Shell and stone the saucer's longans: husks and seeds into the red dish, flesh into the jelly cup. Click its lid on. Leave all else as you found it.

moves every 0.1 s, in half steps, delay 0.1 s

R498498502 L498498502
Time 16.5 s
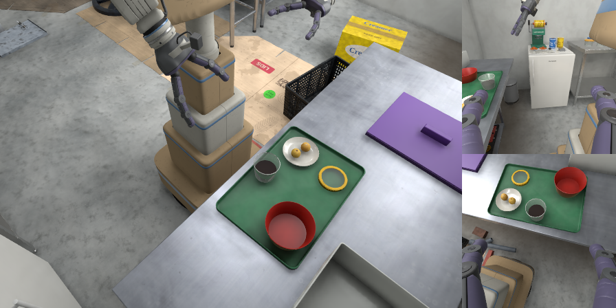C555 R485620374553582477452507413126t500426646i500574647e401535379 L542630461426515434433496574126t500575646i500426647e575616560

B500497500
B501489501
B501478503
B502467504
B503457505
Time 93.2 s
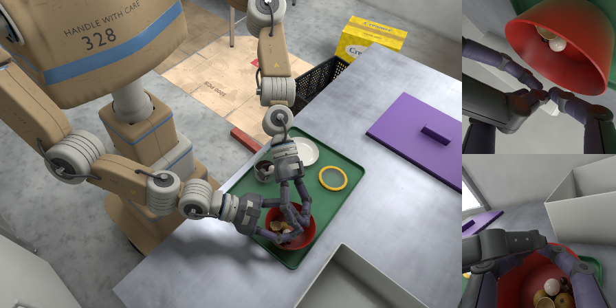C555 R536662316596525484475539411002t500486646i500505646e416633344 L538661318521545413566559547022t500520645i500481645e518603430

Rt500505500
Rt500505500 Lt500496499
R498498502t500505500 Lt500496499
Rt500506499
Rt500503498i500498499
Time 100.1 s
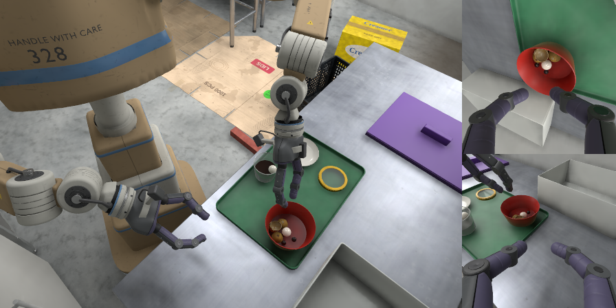C555 R484648310586551492491500400029t500477646i500523647e371626331 L531653329507582443559542568026t500522646i500479646e543580419

hold
L498496504
hold
hold
L498498500502500500500
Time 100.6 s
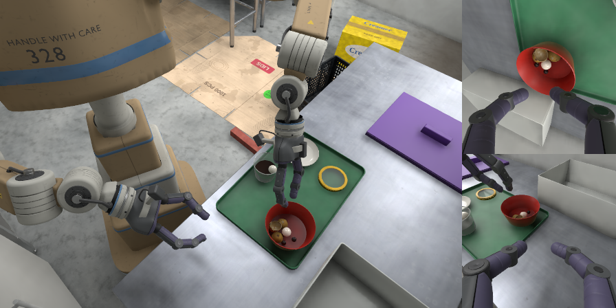C555 R484648310586551492491500400029t500477646i500523647e371626331 L531653329507582443559542569026t500522646i500479646e543580419

L500504492508496501500
L501510484518492503500
L504518472528488504500
L506524466534484504500
L508528463538482504500
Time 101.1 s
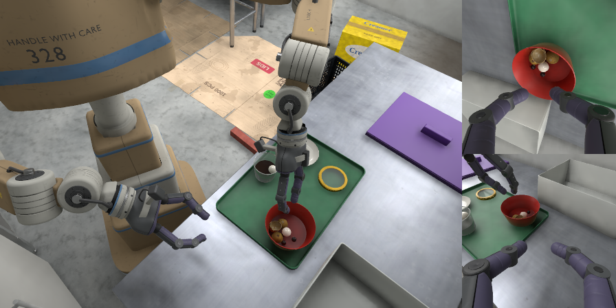C555 R484648310586551492491500400029t500477646i500523647e371626331 L533656326507588454555535576026t500522646i500479646e540579409

L508528465538482504500
L506522472532484502500
L503514478524486501500
hold
hold
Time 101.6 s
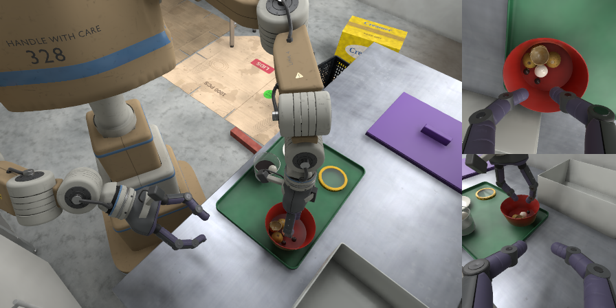C555 R484648310586551492491500400029t500477646i500523647e371626332 L535663318508598484542512590026t500522646i500479646e519580381

L500496506
hold
hold
hold
hold
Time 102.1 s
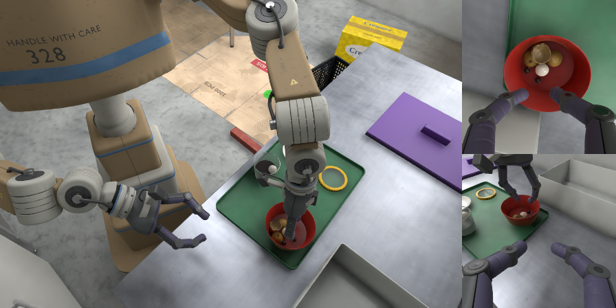C555 R484648310586551492491500400029t500477646i500523647e371626332 L535663318509598485541510591026t500522646i500479646e517580379

L494498504
hold
L494496504
L494496504
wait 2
L500504506502502502500
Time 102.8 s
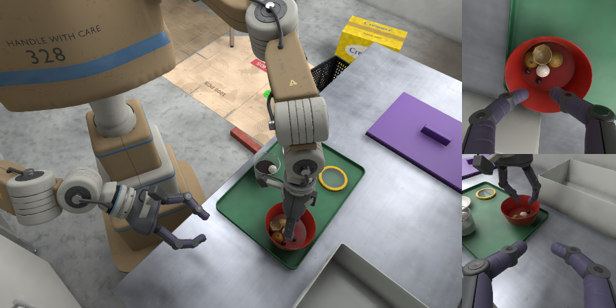C555 R484648310586551492491500400029t500477646i500523647e371626332 L535663317509598485541510591026t500522646i500479646e517580379

L504512506504506502500
L504518504504508502500
L502518504502508502500
L500518506
L498518506500502500500
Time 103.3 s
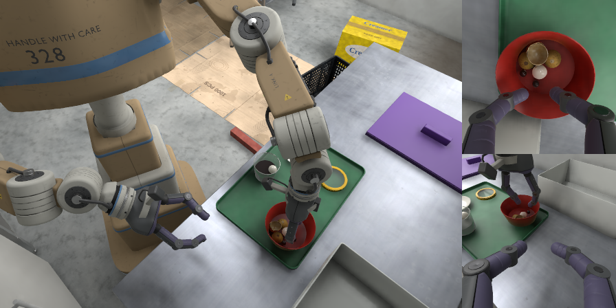C555 R484648310586551492491500400029t500477646i500523647e371626331 L537668317506599487546509589026t500522646i500479646e511584375

L497518508
L494518506
L494518506
L494516506
L495512508
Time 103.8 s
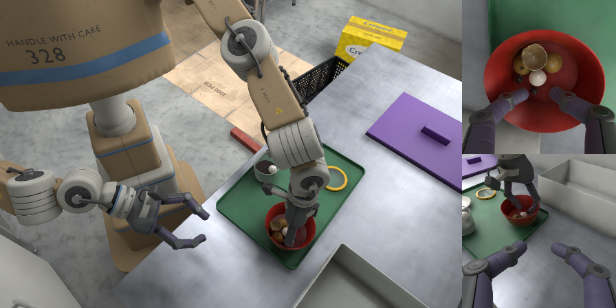C555 R484648310586551492491500400029t500477646i500523647e371626332 L537674317506599487546509588026t500522646i500479646e507589373

L495508508
hold
hold
Lt500500501
hold
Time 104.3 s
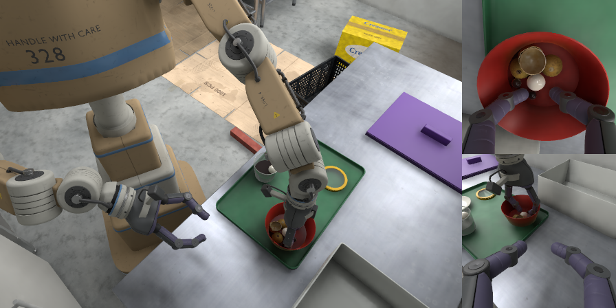C555 R484648310586551492491500400029t500477646i500523647e371626332 L537676317506599487546509588026t500521645i500479646e506591373

L493498508
L491500509
L489500511
L487502511t500501501
L485502511t500502501
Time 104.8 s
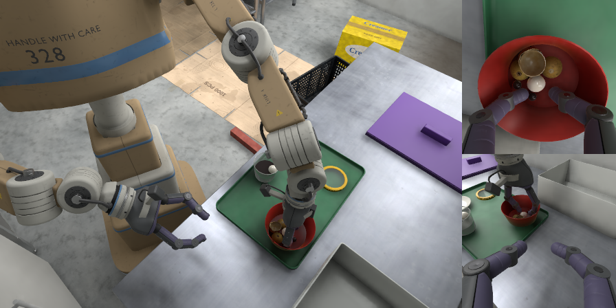C555 R484648310586551492491500400029t500477646i500523647e371626331 L536676318506599487546509588025t500520646i500479646e507590374

L485502513
L485502513t500503501
L487502511
L487502511t500504501
hold
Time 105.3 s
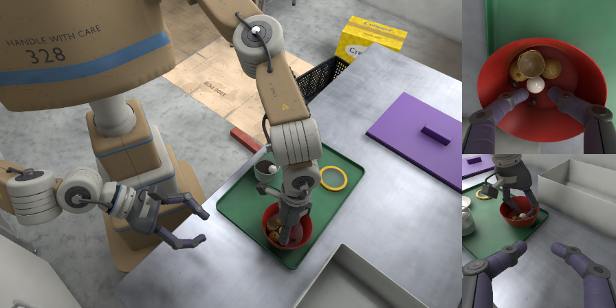C555 R484648310586551492491500400029t500477646i500523647e371626332 L534676319506599487546508588024t500520646i500479646e511589376

Lt500504501
L492502506t500505501
hold
hold
Lt500504502
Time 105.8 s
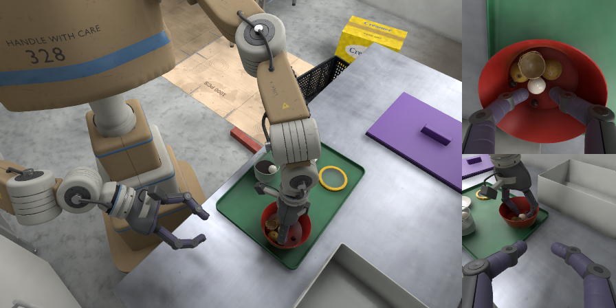C555 R484648310586551492491500400029t500477646i500523647e371626331 L533676319506599487546508588026t500521645i500479646e512588377

hold
hold
hold
hold
hold
